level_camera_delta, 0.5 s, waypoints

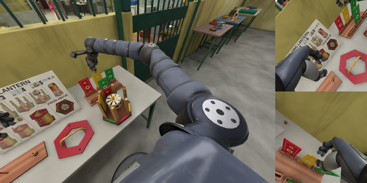R -316 397 559, 2 100 -3, -70 4 72, 16, tips 15 32 124, 24 62 125, 6 62 125, -10 40 66, -22 39 59. L -463 326 113, 1 100 0, 37 0 -93, 24, tips 15 -27 124, 23 -66 126, 6 -66 125, -10 -40 66, -22 -39 59. Base. Camera 598, 0 75 66, 100 0 0

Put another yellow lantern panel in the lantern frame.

R500541502501501500499t500500500i500499500m500500500r500500500l500499500 L500500500t500500500i500499500m500500500r500500500l500500499 B500500500
